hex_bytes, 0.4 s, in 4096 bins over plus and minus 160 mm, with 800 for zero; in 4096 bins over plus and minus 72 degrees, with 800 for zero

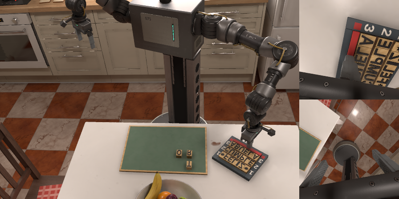R -407 807 1384, 0 100 0, -66 0 75, 110. L 358 1204 967, 0 100 0, -69 0 -72, 0. Camera 1999, -7 66 74, 99 10 0

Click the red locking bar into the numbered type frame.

8008008008008008000007BD80088A800800800FFF
